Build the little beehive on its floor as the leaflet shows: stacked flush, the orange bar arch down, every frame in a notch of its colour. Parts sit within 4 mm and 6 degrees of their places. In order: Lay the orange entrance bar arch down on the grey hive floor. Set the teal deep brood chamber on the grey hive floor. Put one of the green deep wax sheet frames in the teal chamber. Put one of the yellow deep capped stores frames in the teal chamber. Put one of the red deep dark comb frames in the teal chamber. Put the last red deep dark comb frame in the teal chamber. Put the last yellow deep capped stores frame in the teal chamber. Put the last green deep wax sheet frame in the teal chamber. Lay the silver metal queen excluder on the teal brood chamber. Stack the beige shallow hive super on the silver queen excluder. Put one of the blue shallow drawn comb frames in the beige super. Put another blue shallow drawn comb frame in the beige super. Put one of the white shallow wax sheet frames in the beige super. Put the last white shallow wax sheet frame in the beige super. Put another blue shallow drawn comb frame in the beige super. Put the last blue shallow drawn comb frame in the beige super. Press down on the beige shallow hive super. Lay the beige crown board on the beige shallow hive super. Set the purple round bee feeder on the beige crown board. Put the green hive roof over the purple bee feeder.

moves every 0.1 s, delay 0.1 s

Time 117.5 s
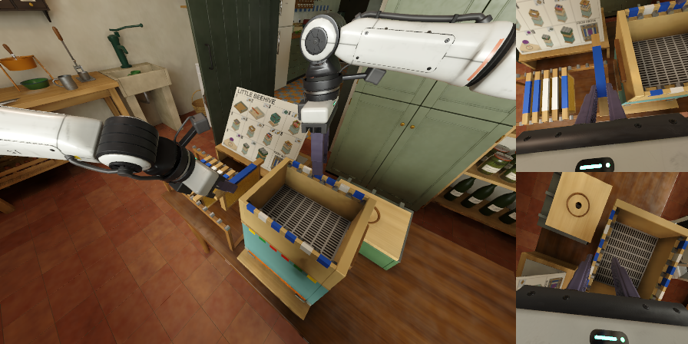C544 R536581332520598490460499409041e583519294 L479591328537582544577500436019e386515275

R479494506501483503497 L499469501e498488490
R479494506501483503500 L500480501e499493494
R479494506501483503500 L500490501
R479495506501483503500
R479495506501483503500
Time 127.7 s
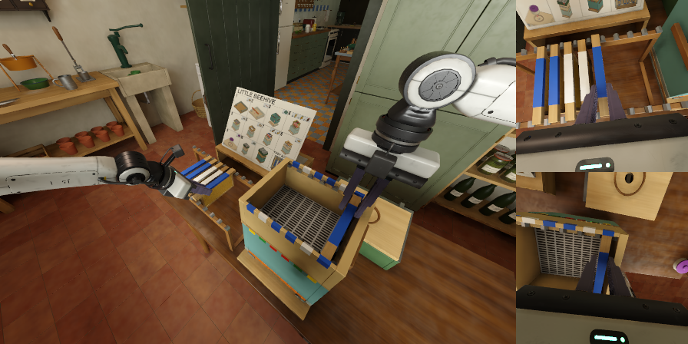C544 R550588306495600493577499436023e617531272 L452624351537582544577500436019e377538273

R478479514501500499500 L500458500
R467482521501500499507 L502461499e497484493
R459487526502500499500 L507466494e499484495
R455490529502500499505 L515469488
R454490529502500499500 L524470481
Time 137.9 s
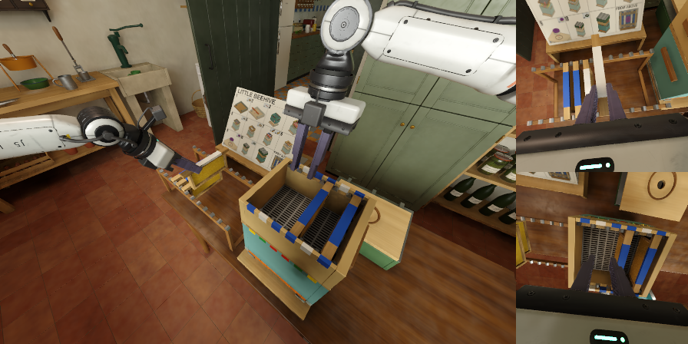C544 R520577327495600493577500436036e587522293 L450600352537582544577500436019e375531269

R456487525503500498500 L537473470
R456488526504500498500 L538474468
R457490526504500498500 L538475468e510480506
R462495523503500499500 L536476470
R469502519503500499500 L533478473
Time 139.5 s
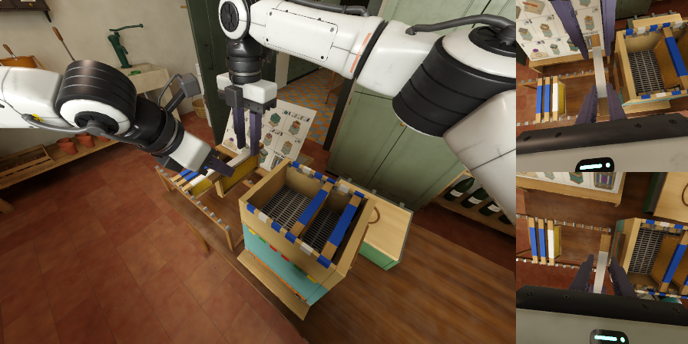C544 R492578344499600500577500436036e551523299 L479581329537582544576500436019e383517274

R500506500
hold
hold
R500500500500501500464
hold
hold
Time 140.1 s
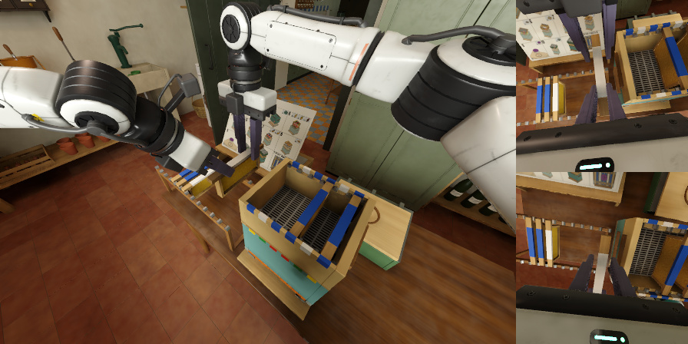C544 R492580344499600500576500435036e551523299 L479581329537582544576500436019e383517274

hold
hold
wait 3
L500500500500500500512
hold
hold
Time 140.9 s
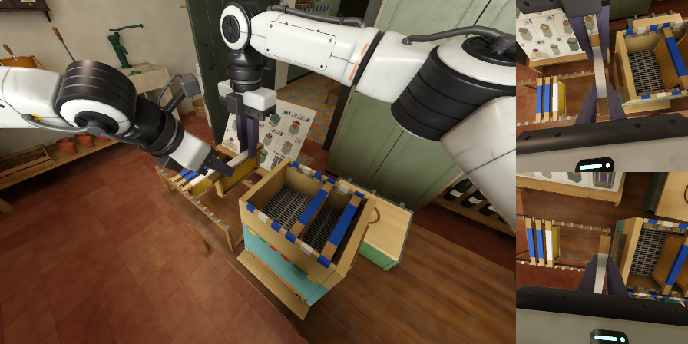C544 R492580344499600500576500435019e551523299 L479581329537582544577500436021e383517274

hold
R500500500 L500495500
L500486500
L499477501
L497473502e500489493
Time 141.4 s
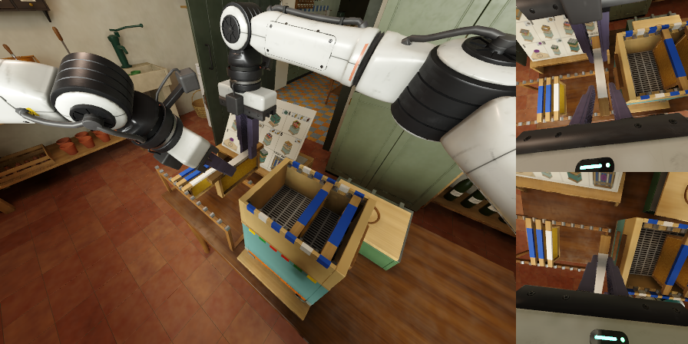C544 R492580344500600500576500435019e551523299 L479577329537582544576500436031e383515273

R500495500 L492478507
R501487499e499490497 L484489513
R505478497 L475503520500500500497
R511470493 L469516526500500500497
R519470488 L466524529
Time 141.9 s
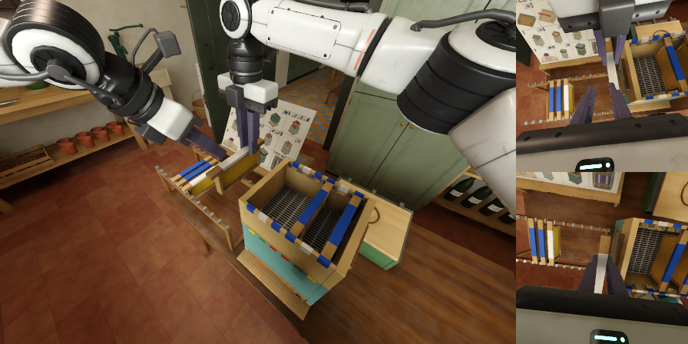C544 R494571342500600500576501435019e553518297 L468572337537582544576500435031e379518269

R526477484 L465528530
R534485479 L465530529
R540492475e548493492 L466532528
R544498473e552496488 L469535526
R546503472e552502486 L471538524
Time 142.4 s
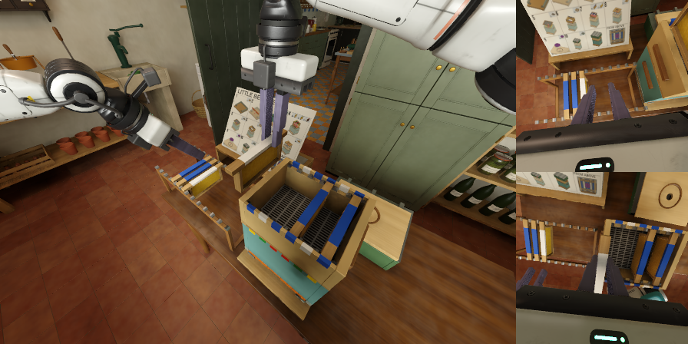C544 R511564332499600501576501435019e577514293 L451587352537582543576500435028e375529268

R546506472e549506484 L474542522501499500497
R545508472e547507481 L478546518e502515506
R544507473499500499500 L484547514
R542507474 L489547510
R535506478 L493541505
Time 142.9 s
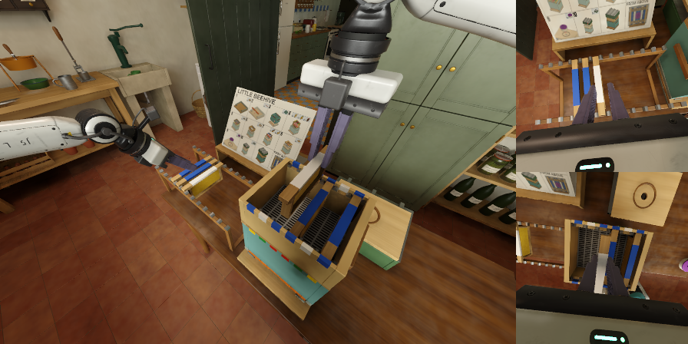C544 R537567316500600501576501435019e603518282 L439614362537582544577500436025e376538271

R524504485 L497529502
R514503491 L499516501
L499507500
hold
hold
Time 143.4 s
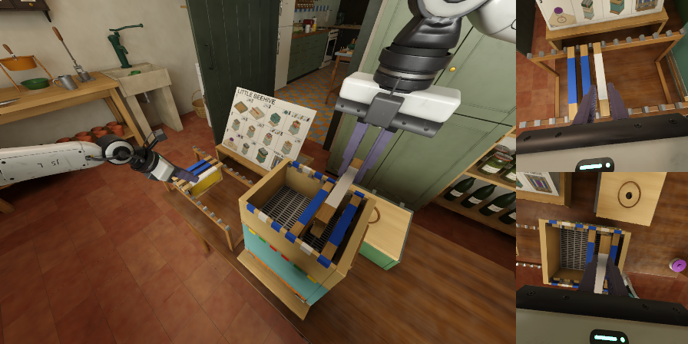C544 R545569311500600500576500435019e609520278 L438623363537582544577500436025e376542272

R500511500 L500506500
R500523500499500500500 L500513500
R500533500498500501500e507513499 L500516500
R500537500498500502500e506514499 L500513501500500500475
R500534499498500502500 L500508500
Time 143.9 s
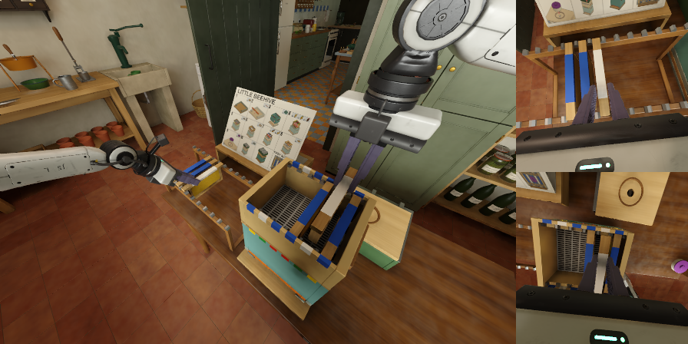C544 R544580311499600498576499435019e611526278 L438628363537582544577500436025e377544274

R499528499498500502500 L500503500
R500516501
R501507502
R501508502502500499500
R500512500504500498510
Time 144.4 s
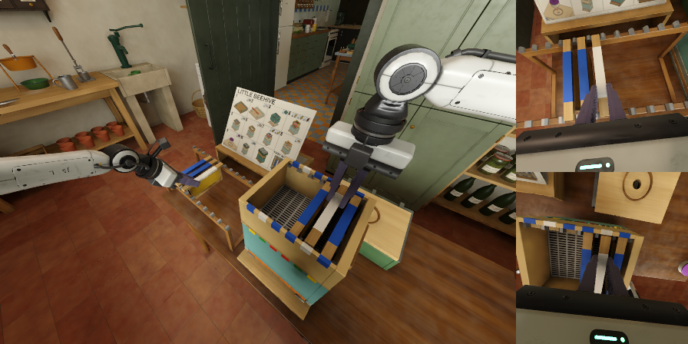C544 R545591311497600496576500435019e612530278 L438629363537582544577500436019e377545274

R500509499503500498507
hold
hold
hold
hold
hold
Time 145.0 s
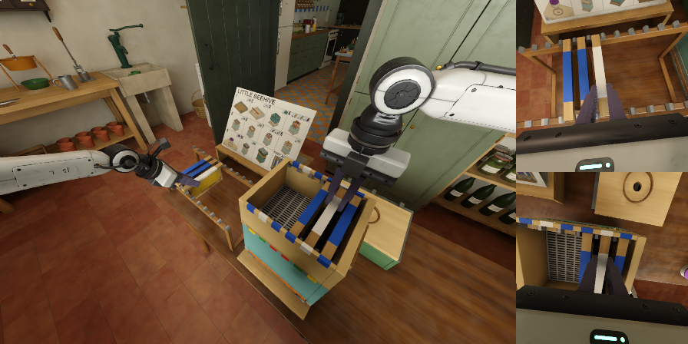C544 R545593311499600500576500435022e612531278 L438629363537582544577500436019e377545274

hold
hold
hold
R500491501 L500491500
R500483501 L500480500
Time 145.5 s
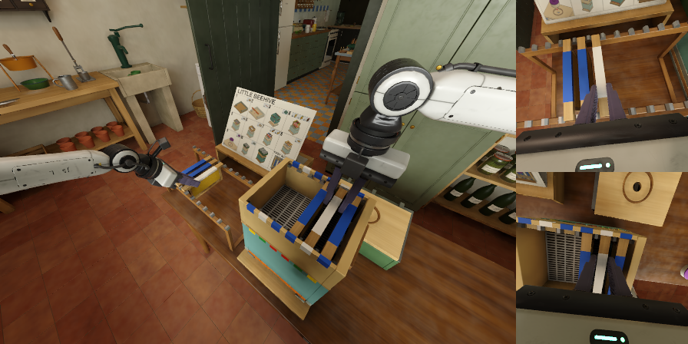C544 R545592311500600500576500436026e612530278 L438628363537582544577500436019e377544273

R497478501e499496501 L500466500e496484495
R493478504e491487505 L501457499
R482480511e481482512 L501454500
R471482518500500500505 L503457498
R463485522 L510462492
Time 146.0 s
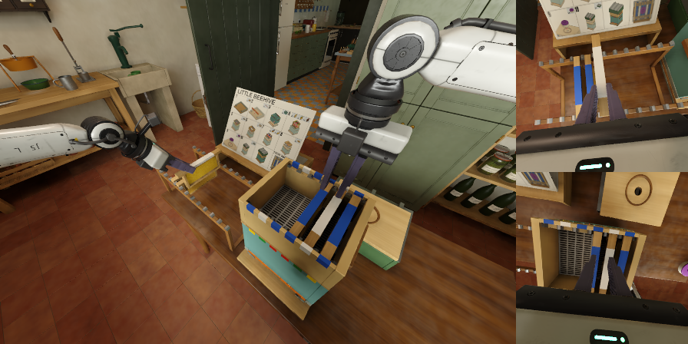C544 R537581316500600500576500436026e604524283 L439607362537582544577500436019e375535270

R459488525500500500509 L519466484
R458489525 L528470477
R458489526 L533474472
R458490526e453492515 L537478470
R458490526e451491511 L539481469
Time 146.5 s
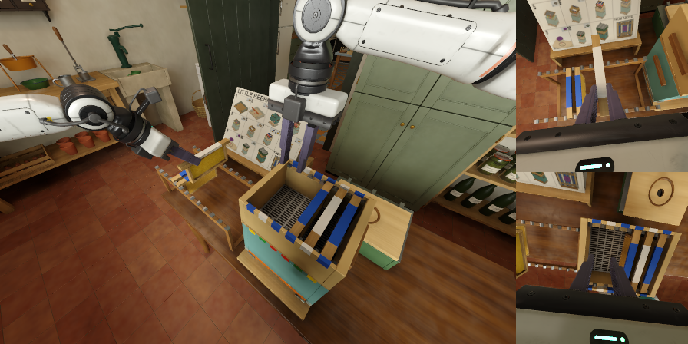C544 R514575330500600499576499436035e579520295 L454591349536582545577501436019e375528268

R458490527 L540483468
R459492526502499500503 L539484467e511482507
R464497522 L537485469
R471503518 L533487472
R482509513 L526490479
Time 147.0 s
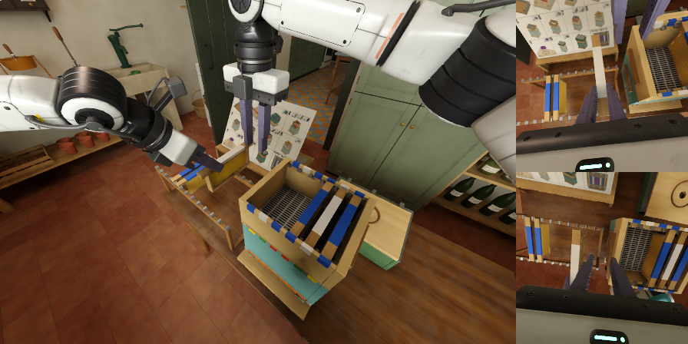C544 R494572342500600499577499436035e552519298 L474582332536582545577501436019e381519272

R491511508501500500503 L517493486
R497507503 L509497493
L503499498
hold
hold
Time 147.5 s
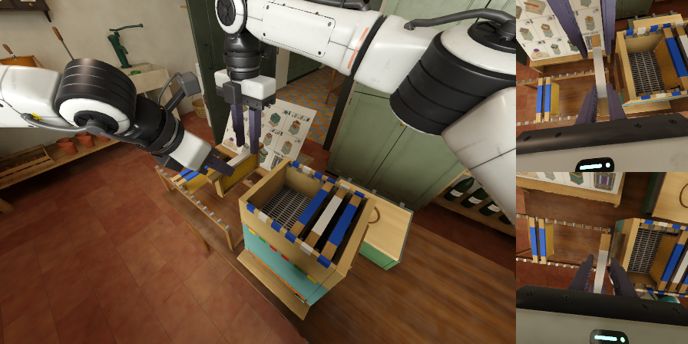C544 R491575344500600500577500436038e549521298 L479580329537582544577500436019e384517274

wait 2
R501505500
R501510500
R501512500
R501511500
hold
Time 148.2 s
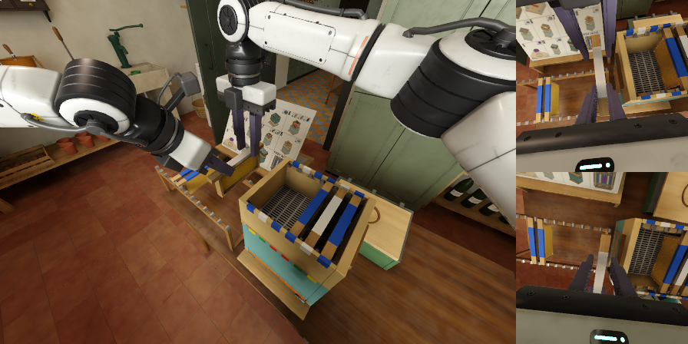C544 R492579344500600500577500436038e551523299 L479580329537582544577500436019e383517274

R500502500
R499500500500500501462
hold
R500501500
hold
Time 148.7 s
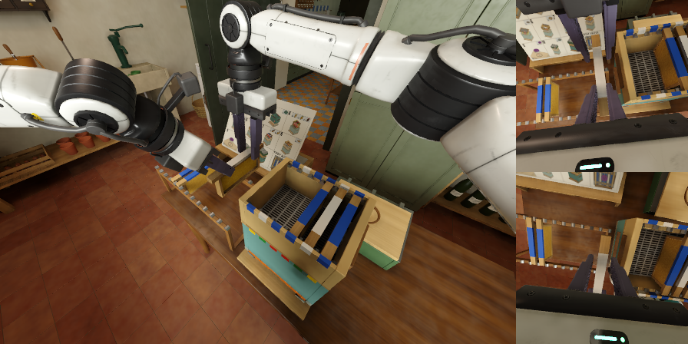C544 R492580344499600500577500436025e551523299 L479580329537582544577500436019e383517274

hold
hold
hold
hold
L500499500500500500512
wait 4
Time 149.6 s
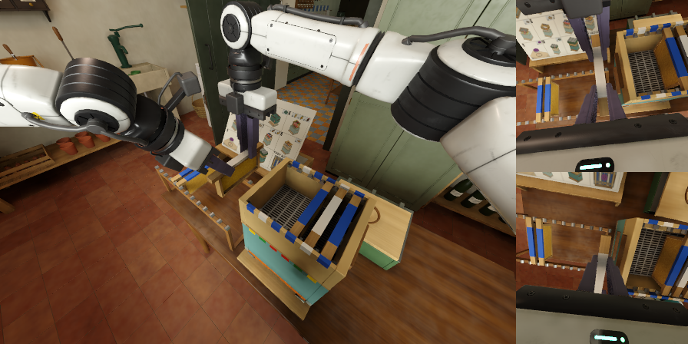C544 R492580344499600500577500436019e551524299 L479580329537582544577500436031e384517274

hold
L500495500
L500486500
R501494499 L499475500
R502486499 L498468501e499487492
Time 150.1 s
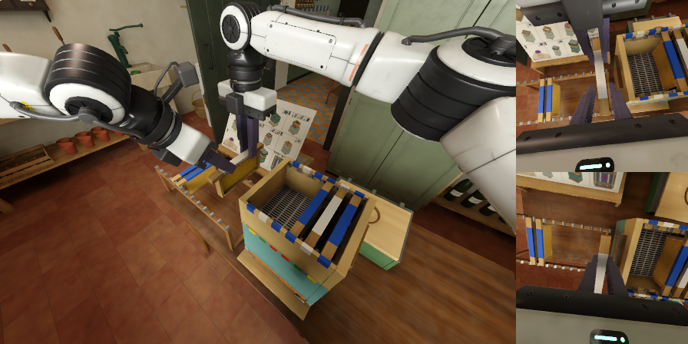C544 R492579344500600500577500436019e551523299 L479574329537582544577500436031e383515273

R505478498 L494469505
R511474494e508482496 L488477510
R519476491e520483496 L480491516
R527481488 L474507522
R534488484499501500500 L470522526500500500497
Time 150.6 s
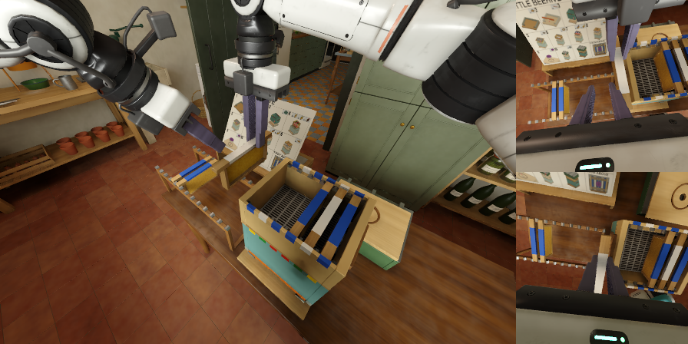C544 R500568340499600501577501436019e560516297 L470566336537582544577500436031e380515269

R541494481 L468530527
R543498479 L468534527
R542501480e545500488 L469534526
R534504484 L468534526
R521508490 L468535526e496515500
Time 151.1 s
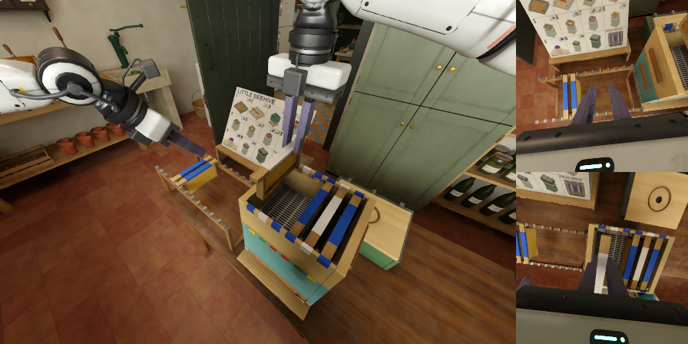C544 R522567329499600501576501436019e584516292 L451585352537582544577500436028e375527268

R509509495499500499500 L469536526e498513502
L470537525e499515503
L471539523500500500497e502516507
R500499500 L473541522
L478542519
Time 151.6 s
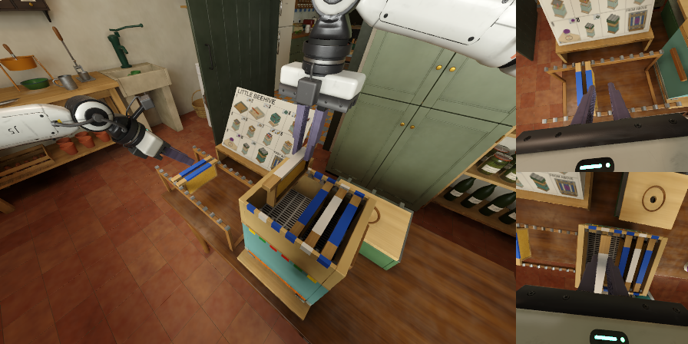C544 R524569328500600500576500436019e587517291 L437605364537582543576499435028e375536270

L482542515
L488537510
L494528505
L498517502
L500507500
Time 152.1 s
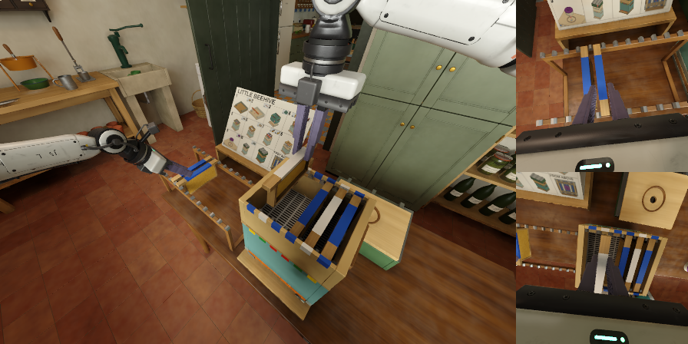C544 R524569328500600500576500436019e587517291 L431623368537582544576499436025e377544274

R500500500 L500501500
hold
hold
R500511500 L500506500
R500523500 L500513500
R501532500 L500516500
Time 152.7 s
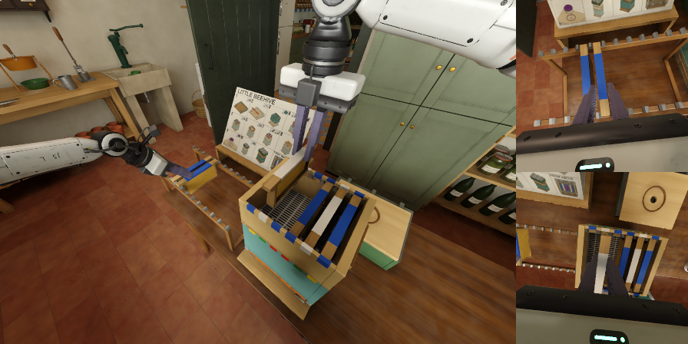C544 R524572329500600500577500436019e588520292 L431625369537582544577500436025e378545274

R501536501501500499500 L500514500500499500475
R501533500502500498500 L500508500
R500526500502500498500e502507501 L500503500
R499515499
R498507498
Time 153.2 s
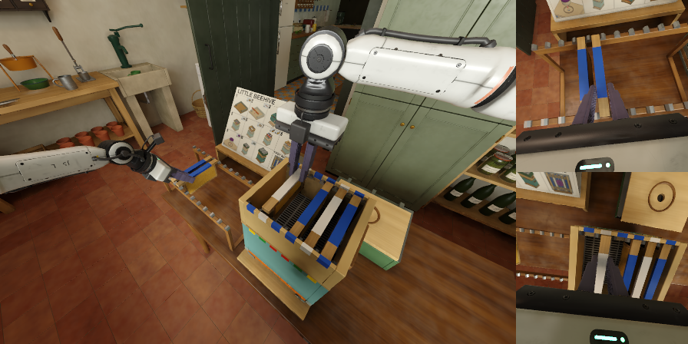C544 R524589329503600502576499435019e589526293 L431630369537582544577500436020e378547275

R499509499498500502500
R500515500497500503510
R501512500498500502507
hold
R500501500
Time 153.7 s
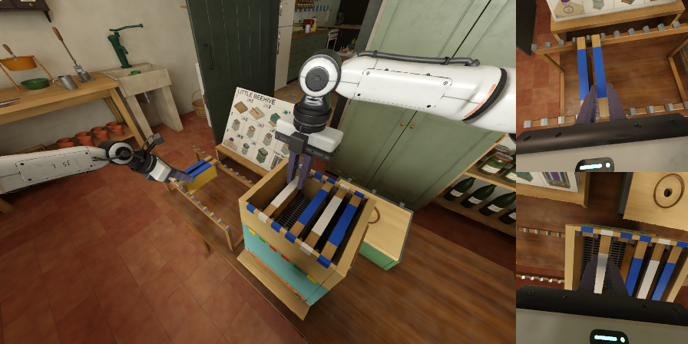C544 R524594328500600500577500436019e590529293 L431630368537582544577500436019e378547275

hold
hold
hold
hold
R500491500 L500491500
R500482500 L499481500
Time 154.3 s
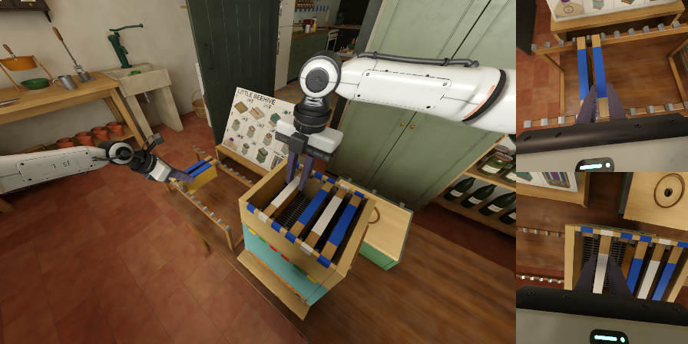C544 R524593328500600499576500436026e590528293 L431628368537582544577500436019e378546274

R498473501 L500467500
R494469503500500500504 L501459500e496482494
R487470506 L501456500e496481494
R479475509500500500509 L502458498e496483493
R471479514 L509462492e496484492
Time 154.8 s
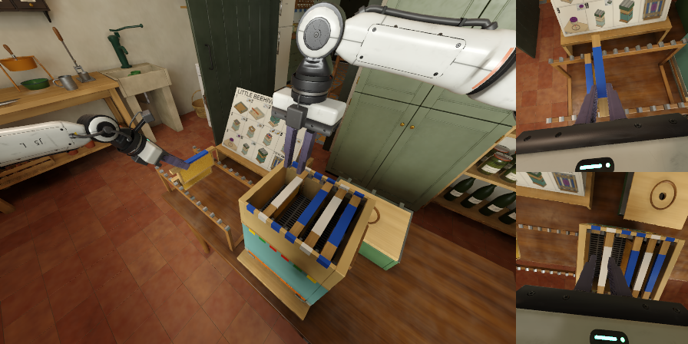C544 R518578331500600499576500436029e583522294 L431608368536582544577500436019e376538271

R464483517500500500507e457489508 L517467486
R459486519 L526471479
R457491520 L532475473
R461498519 L536480471
R469504516 L538483470
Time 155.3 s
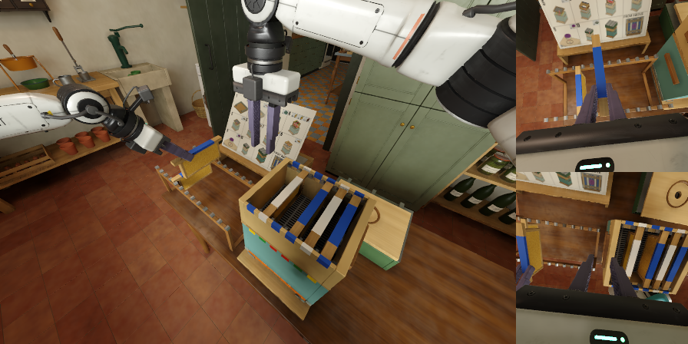C544 R497571341500600499576499435036e556519298 L446592356536582544577500437019e375530268

R480509510 L539485468
R490512506502499500500 L539486468
R497508503 L539486468
L539486469
L536487470e513483509
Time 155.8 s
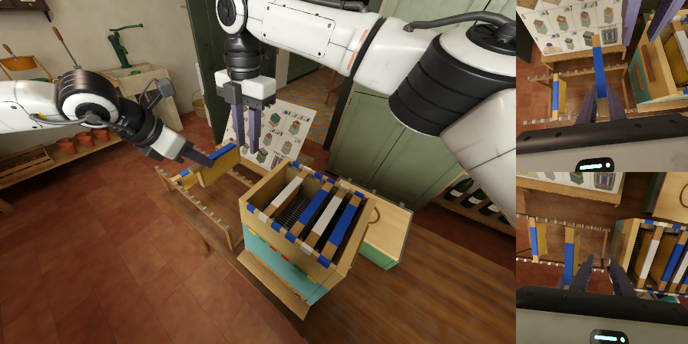C544 R491575344500600500577500436036e549521298 L467584339536582544577500437019e378523270

L533489473e514483509
L525492479e511488507
R500500500 L516494487e508493505
L508497494e503496502
L502499498
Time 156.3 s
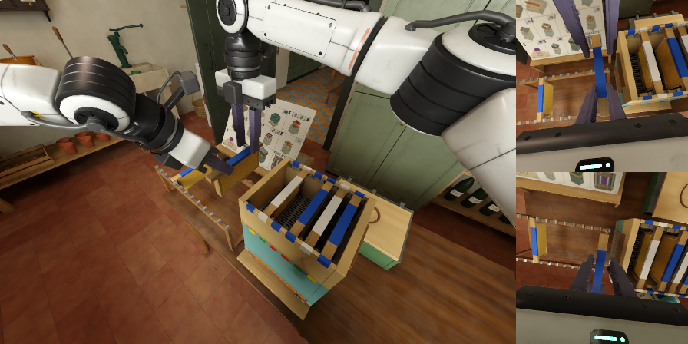C544 R491575344500600500577500436036e549521298 L479580329536582544577500436019e384517274

hold
hold
R500505500
R500510500
R501512500e502502502
R501510500
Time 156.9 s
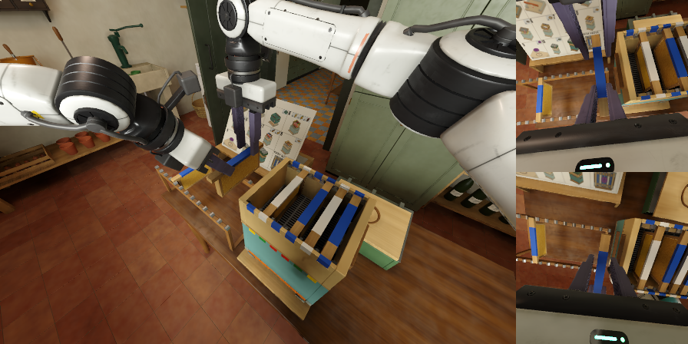C544 R491578344500600500577500436036e550522298 L479580329537582544577500436019e384517274

R500505500
R500502500
hold
R500500500500500500464
hold
hold
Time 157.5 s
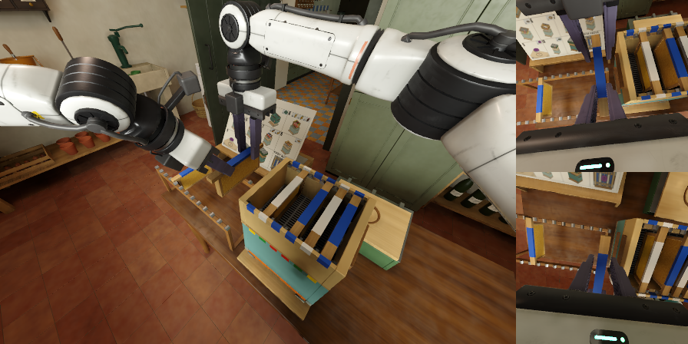C544 R492580344500600500577500436036e551523299 L479580329537582544577500436019e384517274

hold
hold
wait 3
L500500500501500500512
hold
hold
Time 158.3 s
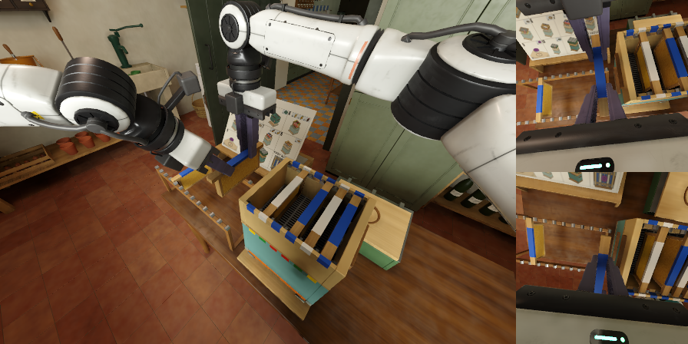C544 R492580344500600501577500436019e551523299 L479580329537582544577500436031e384517274

hold
L500494500
R500500500 L500484500
R500495500 L499474501
R501487499 L498468502
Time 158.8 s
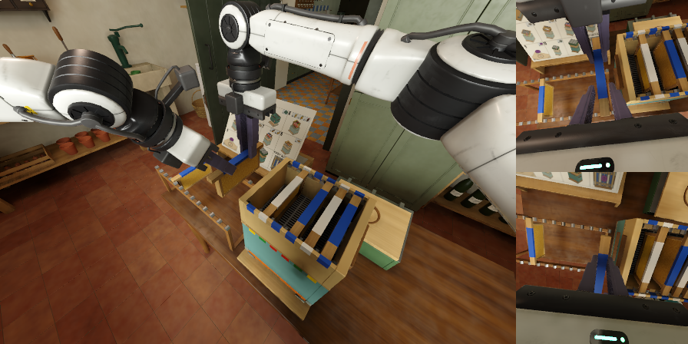C544 R492580344500600500577500436019e550523298 L479575329537582545577500436031e383515273

R504479497 L493470506
R509474495 L486479511
R514474493 L478494518
R520479490 L471511525
R527485486e532489496 L467525528500500500497e487518494
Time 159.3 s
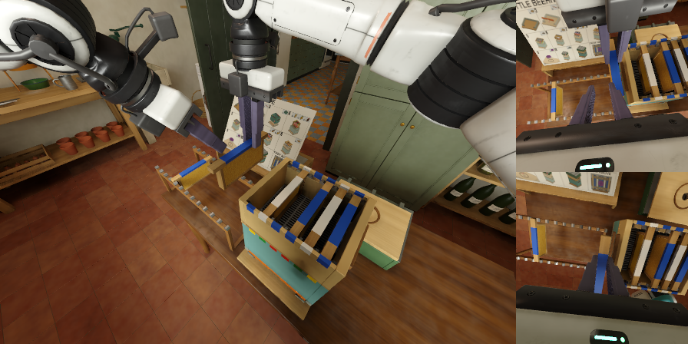C544 R498567341500600501577501436019e557517297 L469567337537582544577500436031e380517269

R534491482 L466533528e488519494
R539497478499501500500 L467535527500500500500e490519496
R543503476 L468536527
R544507476 L467537527
R542509477 L467536527
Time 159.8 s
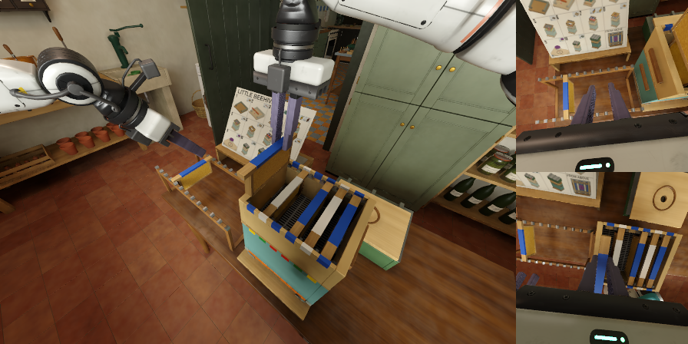C544 R517566330500600501576501436019e583516292 L453584351537582544577499436028e375528268

R534508481 L467536527
R524506487 L467536527
R514504493e513500493 L467536527501500501497
R506501497 L468536527
L470537525
